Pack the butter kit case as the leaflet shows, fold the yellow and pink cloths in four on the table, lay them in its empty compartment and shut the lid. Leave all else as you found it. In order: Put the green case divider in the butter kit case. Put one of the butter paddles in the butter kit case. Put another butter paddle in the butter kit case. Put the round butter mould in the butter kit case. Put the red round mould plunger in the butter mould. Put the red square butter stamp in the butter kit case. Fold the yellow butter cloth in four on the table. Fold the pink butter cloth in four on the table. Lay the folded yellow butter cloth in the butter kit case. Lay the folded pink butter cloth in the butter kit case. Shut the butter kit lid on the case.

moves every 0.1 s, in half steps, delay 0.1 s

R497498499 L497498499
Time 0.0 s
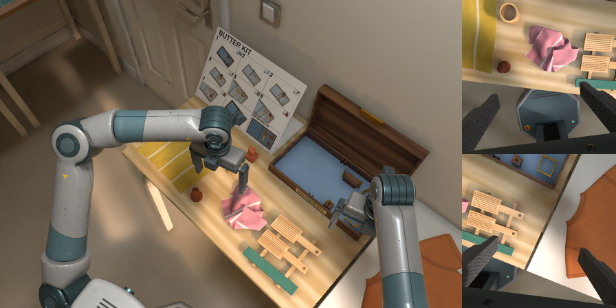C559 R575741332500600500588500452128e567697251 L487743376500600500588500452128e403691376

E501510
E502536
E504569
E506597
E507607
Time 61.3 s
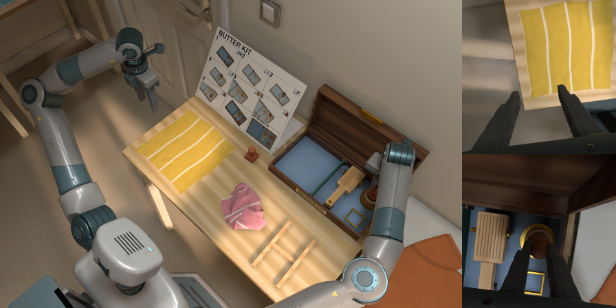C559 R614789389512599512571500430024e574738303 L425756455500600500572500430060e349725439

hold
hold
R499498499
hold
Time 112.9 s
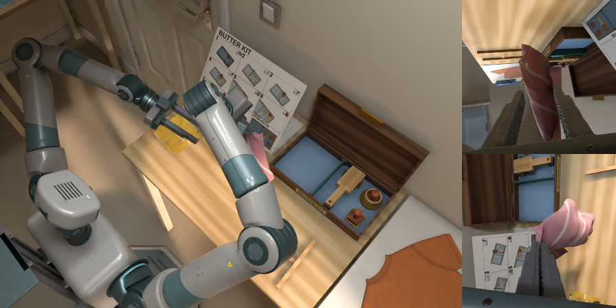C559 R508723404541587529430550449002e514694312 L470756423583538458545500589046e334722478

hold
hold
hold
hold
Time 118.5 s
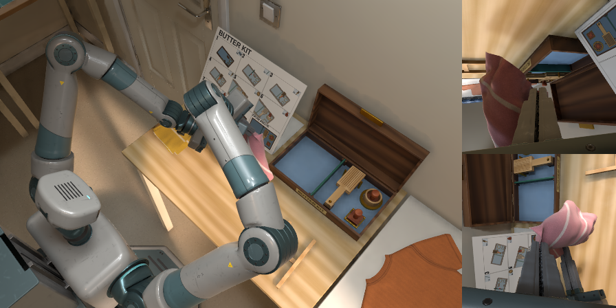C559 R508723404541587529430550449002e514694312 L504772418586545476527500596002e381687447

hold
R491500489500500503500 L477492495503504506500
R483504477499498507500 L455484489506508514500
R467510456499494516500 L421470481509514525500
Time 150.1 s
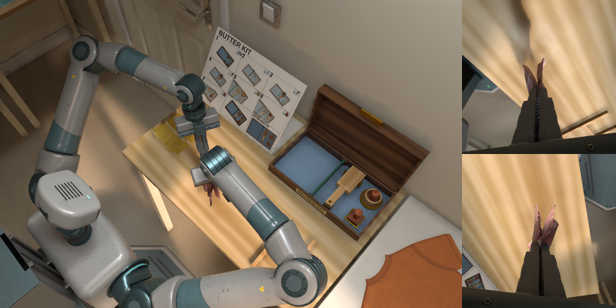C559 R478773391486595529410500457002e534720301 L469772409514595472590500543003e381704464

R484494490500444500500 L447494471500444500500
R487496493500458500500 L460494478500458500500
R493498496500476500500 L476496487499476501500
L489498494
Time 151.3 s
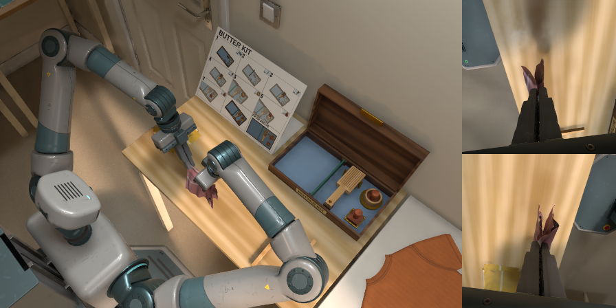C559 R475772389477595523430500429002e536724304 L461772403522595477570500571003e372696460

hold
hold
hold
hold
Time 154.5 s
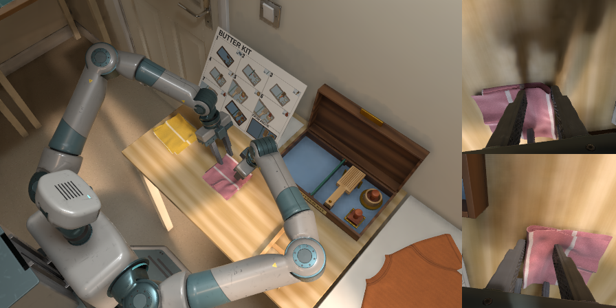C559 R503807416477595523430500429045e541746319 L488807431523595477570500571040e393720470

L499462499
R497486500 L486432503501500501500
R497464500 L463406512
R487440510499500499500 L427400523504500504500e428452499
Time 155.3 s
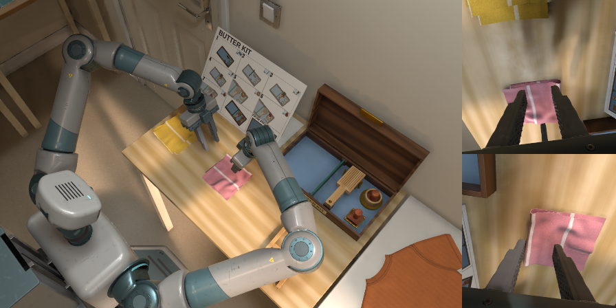C559 R498794421479596521429500430045e536736330 L470786437520596481570499571040e371709471

R389492604486506486500 L346442551507500510500e363490508
R388496605486506486500 L346444551507500510500e363500505
R388496605486508486500 L346446551506502508500e363512505
R388496606487508487500 L346450553504504507500e360526505
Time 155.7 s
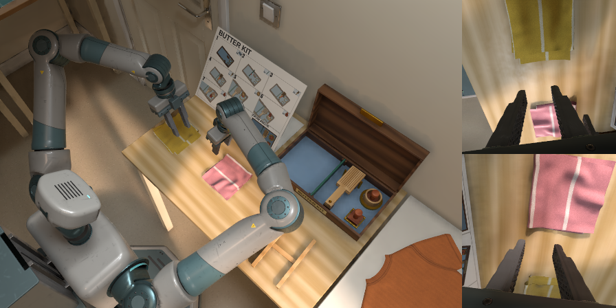C559 R479792439487598512426499432045e520729356 L444776446516598485570499571040e347708471

R389496607487508487500 L346454559501508504500e361540504
R393496603487506487500 L348460561500510503500e363554502
R400496596490506487500 L349464562499512501500e367566501
R413496580491504489500 L349466562497514500500e376576498
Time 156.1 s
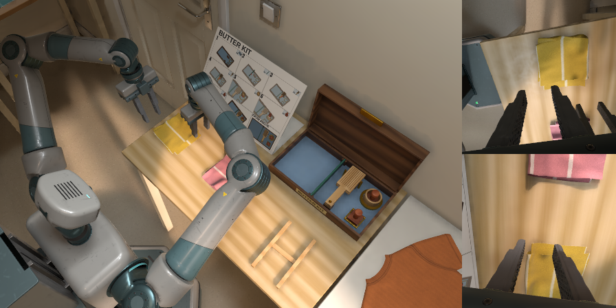C559 R461792457495600504423498436045e496727379 L419769455515598485573499568040e322717471

R433496560494504492500 L351468563496514499500e384582495
R458498537 L355470562494514497500e397582491
R479498519500502497500 L362472560496514499500e412578489
L382476552496512499500e432564489
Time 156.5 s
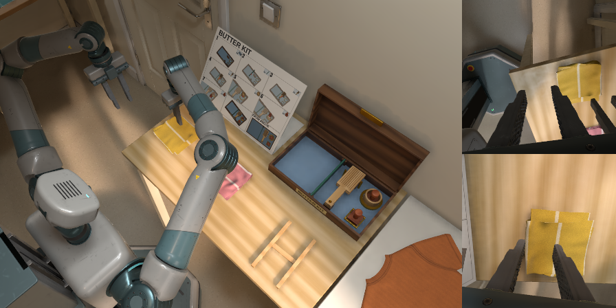C559 R450792467499600500422499437045e482728388 L394763466516597482578499562040e303730470

L408482539497510500500
L439488525
R503498497500500500500 L468494513
hold
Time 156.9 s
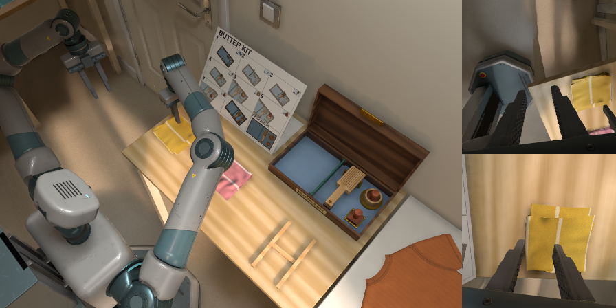C559 R449792467500600500422500438045e482728388 L379761472516596479581499558040e296737468

hold
hold
hold
hold
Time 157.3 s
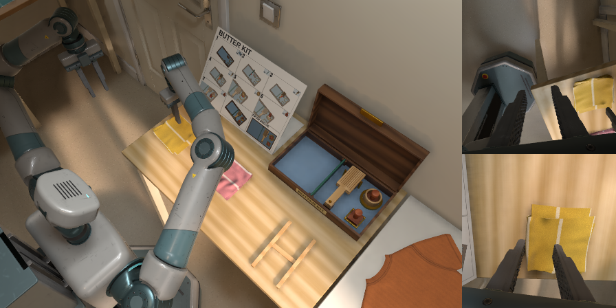C559 R449792467500600500422500437045e481728388 L378761473515597479581500558040e296737468

hold
R501498496 L501496496
hold
hold
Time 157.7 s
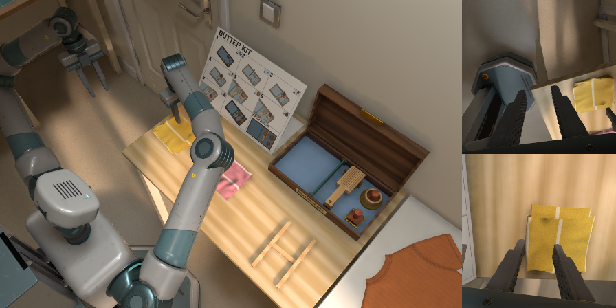C559 R449792467500600500422500437045e482728388 L378761473515597479581500558040e297737468

L501498496
hold
hold
R499514499500498500500
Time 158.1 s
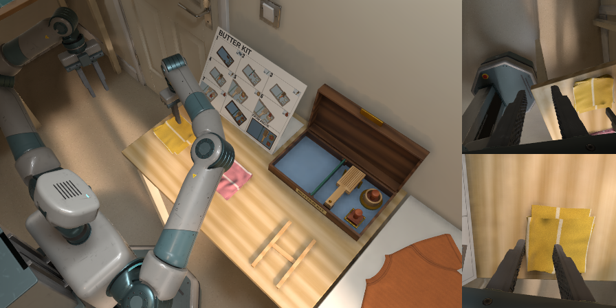C559 R450792467500600500422500437045e482728388 L378761473515597479581500558040e297737468

R497532500500494500500
R496558501500490500500
R497572503500488500500
R496574501500490500500
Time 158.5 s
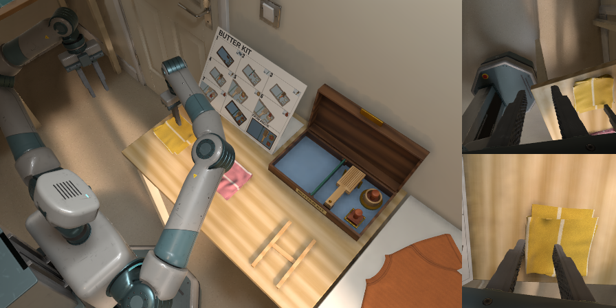C559 R449798468500600500424500435045e483733389 L378761473515597479581500558040e297737468

R496566501500492500500
R497548500
R499532499
R500516497
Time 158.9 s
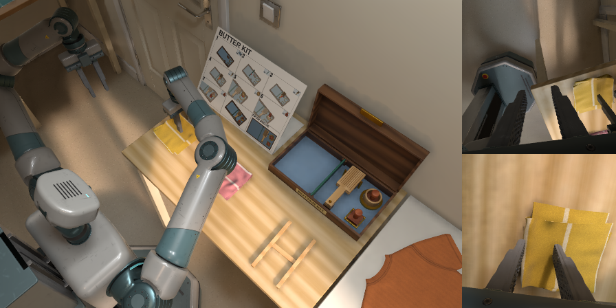C559 R449809468500600499427499432045e483738391 L378761473515597479581500558040e297737468

hold
R500502497
hold
hold
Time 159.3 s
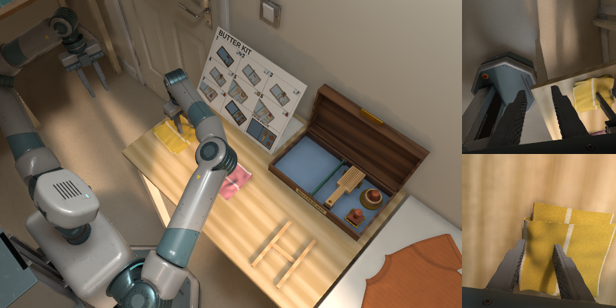C559 R449810468500600499427500432044e484738391 L378761473515597479581500558040e297737468

R500502497501500499497
hold
R500502497501500499497
hold
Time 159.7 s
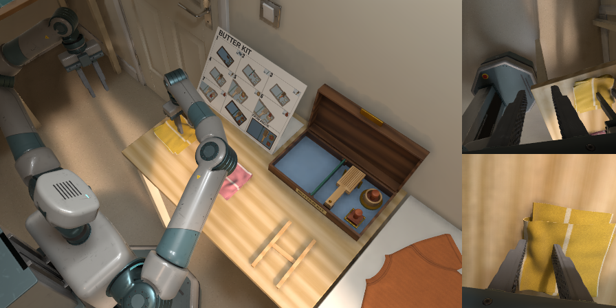C559 R448810468500600500427500431039e484738391 L378761473515597479581500558040e297737468

R501504499500500500497
hold
R501504499500500500497
hold
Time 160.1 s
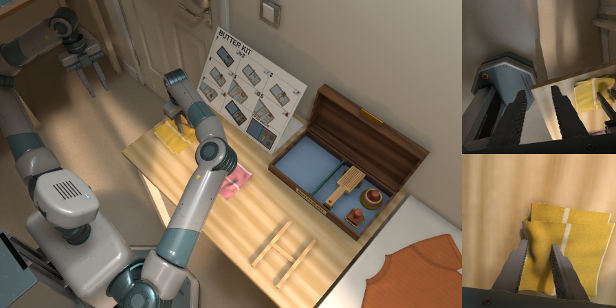C559 R448810468500600499427499431034e484738391 L378761473515597479581500558040e297737468

R501502499501500499497
hold
R501502499501500499497
hold
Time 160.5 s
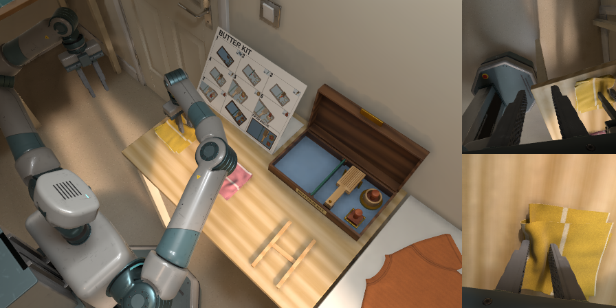C559 R448810468500600500427500431029e484738391 L378761473515597479581500558040e297737468

R500504497500500500497
hold
R500504497500500500497
hold
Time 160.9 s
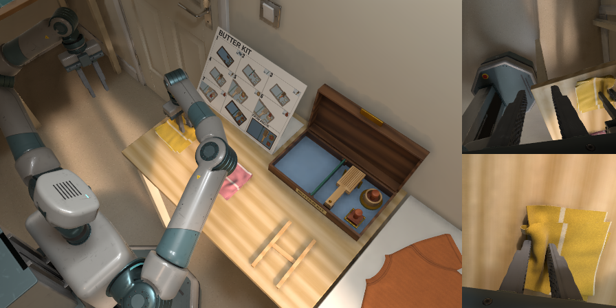C559 R448810468500600499427499431024e484738391 L378761473515597479581500558040e297737468

R501502499501500499497
hold
R501504499501500499497
hold
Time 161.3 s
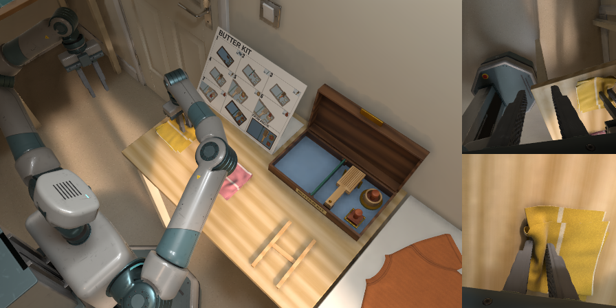C559 R448810468500600500427500431018e484738391 L378761473515597479581500558040e297737468

R501504499500500500497
hold
R501504499500500500497
hold
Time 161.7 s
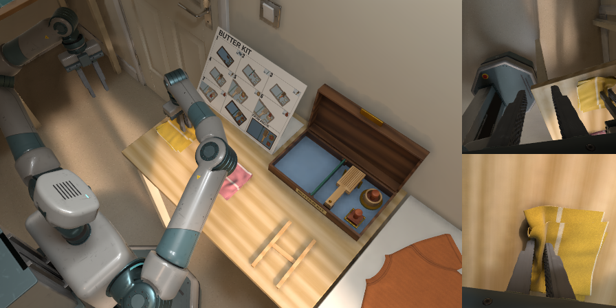C559 R449810468500600500427499431014e484739391 L378761473515597479581500558040e297737468

R500504497501500499497
hold
R500504497500500500497
R500504497500500500500
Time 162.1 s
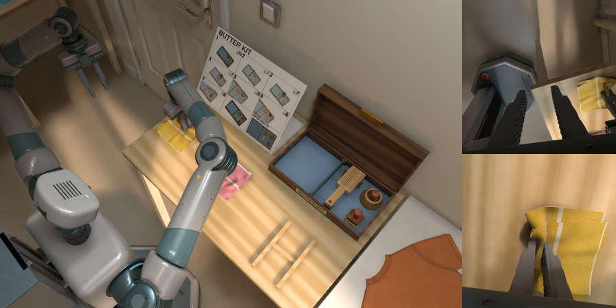C559 R449810469500600500427500431010e484738391 L378761473515597479581500558040e297737468

hold
hold
hold
hold
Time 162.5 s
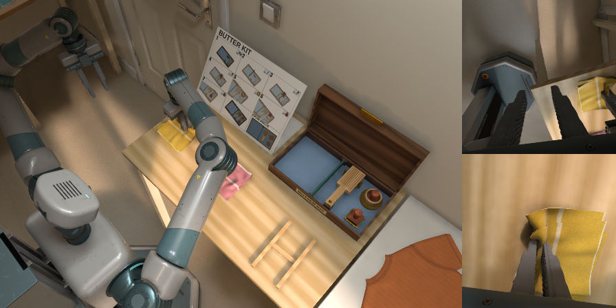C559 R449810469500600500427500431010e484738391 L378761473515597479581500558040e297737468

R500504497500500500495
R499500496500500500495
R496480493
R490454487
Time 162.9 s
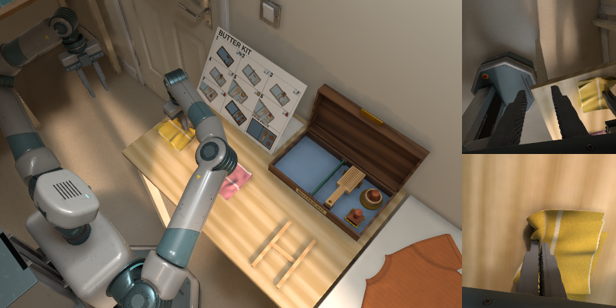C559 R449810469500600500427500431003e484738391 L378761473515597479581500558040e297737468

R484412482
R481378473
R490356459
R508352443500498500500e505416455
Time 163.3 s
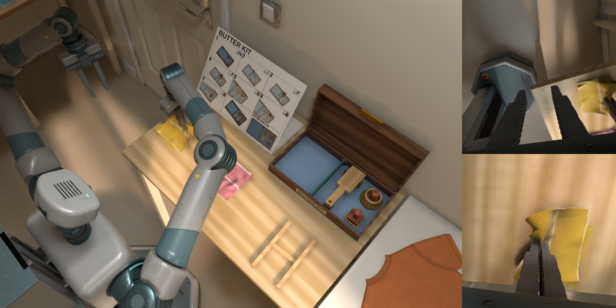C559 R446796466500600500427500431003e483728388 L378761473515597479581500558040e297737468

R542372420e539420435 L500498497
R573396403500496500500
R598420392
R612436386499496501500
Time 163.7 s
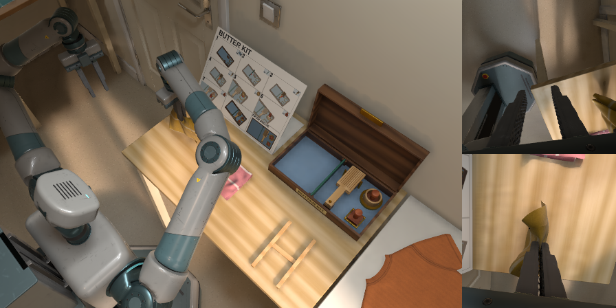C559 R453775453500600501428501430003e493716374 L378760473515597479581500558040e297737468

R622454387499496499500
R625468390500496497500
R626484394501498496500
R627494400504500496500e587506389
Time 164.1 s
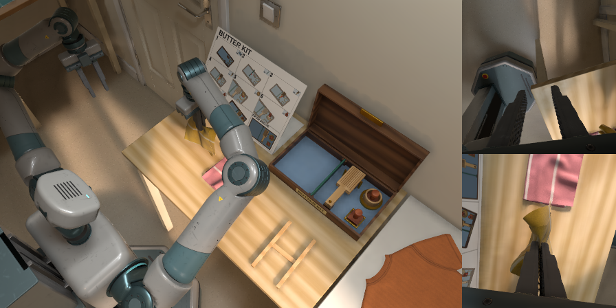C559 R473767435501600502430502429003e510713356 L378761473515597479581500558040e297737468

R625502404504500496500e578510389
R624504406504500493500
R622504407504500493500
R621504406504500493500
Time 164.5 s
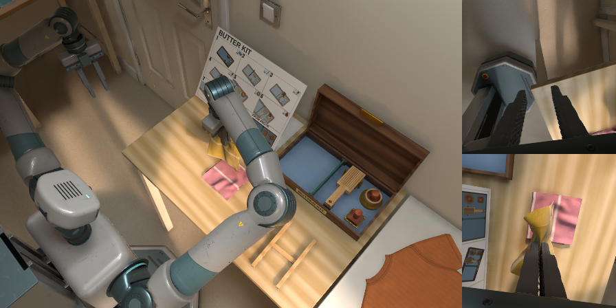C559 R495768420504600505430506429003e523715336 L378761473515597479581500558040e297737468

R622504407504500496500
R622504407504500496500e546528391
R620502410503500494500
R610502414503500494500
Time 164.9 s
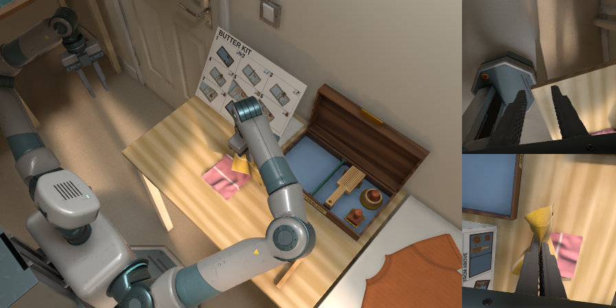C559 R515769405507599508430510429003e532720317 L378761473515597479581500558040e297737468

R591502430503500494500
R569502447
R541500467
hold
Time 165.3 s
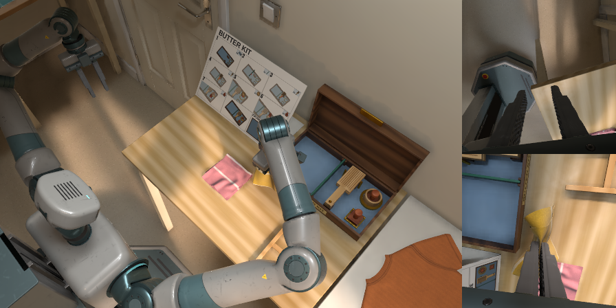C559 R530769394509599510431513429003e536724306 L378760473515597479581500558040e296737468

hold
hold
hold
R500500497501500499500
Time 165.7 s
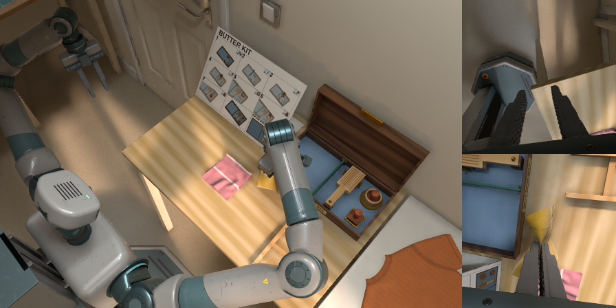C559 R531769393509599509431513429003e536724305 L378761473515597479581500558040e297737468

hold
R509510508
R520524520503500497500
R534544537504500496500
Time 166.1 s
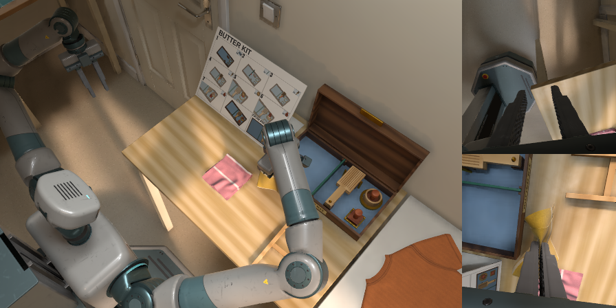C559 R532770394510599510431514429003e536725306 L378760473515597479581500558040e297737468

R546558548506500494500e509528528
R554566556506502494500e509532537
R557568559506500494500e509534540
R560562562507500493500e509536542
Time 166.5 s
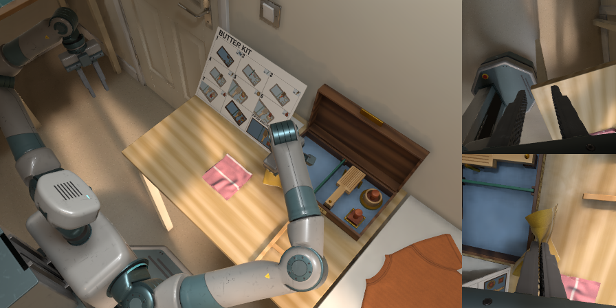C559 R540780402512598512431517430003e537730312 L378761473515597479581500558040e297737468

R563558562507500493500e506534545
R567552563507500493500
R570546566507500493500
R570546569
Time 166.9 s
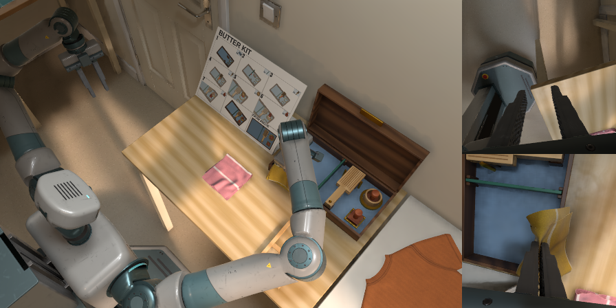C559 R550790413515598515431522430003e538735320 L378761473515597479581500558040e296737468

R568546567506500494500
R567554563
R564558560
R556556552
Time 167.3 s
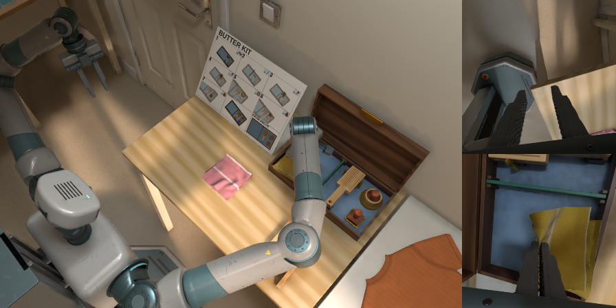C559 R561798425517597517432524431003e537741330 L378761473515597479581500558040e296737468

R546548542503500497500
R530532527
hold
R506504503
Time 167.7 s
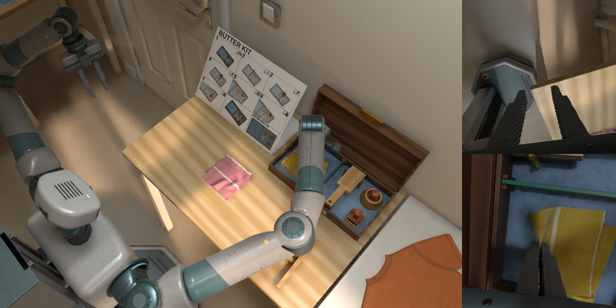C559 R568806432518597518432525431003e536746337 L378761473515597479581500558040e296737468

hold
hold
R500498497500500500540
R500498497501500501540
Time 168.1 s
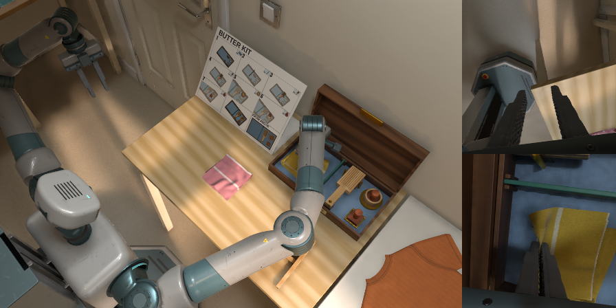C559 R569806432518597518432526431003e536746337 L378761473515597479581500558040e296737468

R500498497501500501533
hold
hold
R497486494
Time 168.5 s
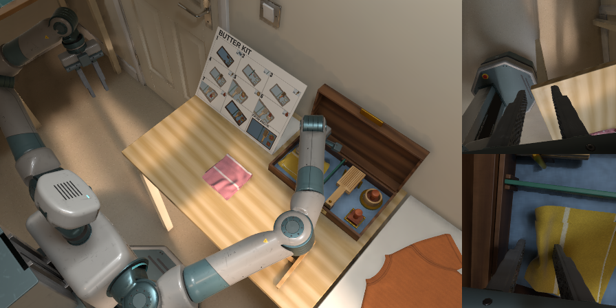C559 R569806432518597519432526431044e536746337 L378761473515597479581500558040e296737468

R493464490
R482430485500500500500
R467398476497500503500
R436388468490500510500
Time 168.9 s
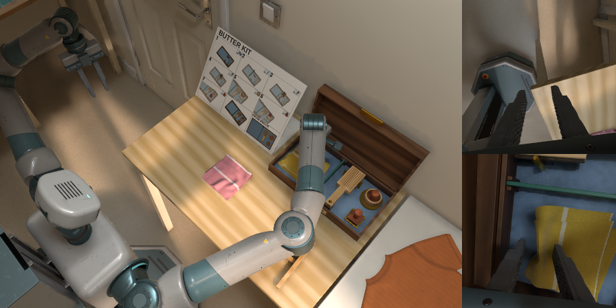C559 R567799431518597518432526431044e535742335 L379761473515597479581500558040e296737468

R404394461480500520500e472434517
R370426461475500526500
R348456466473500527500
R339488476479500521500
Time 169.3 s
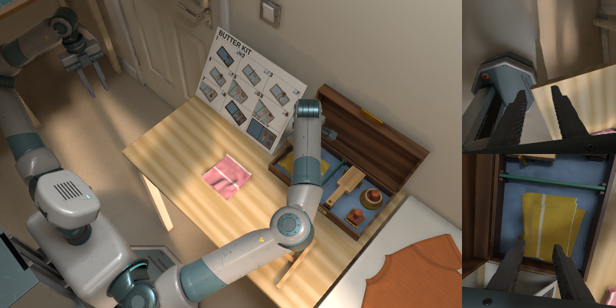C559 R551783425508599509430512429044e532732337 L378761473515597479581500558040e296737468

R337510483486502514500
R337526491492502509500
R339534496
R344536498e487494524
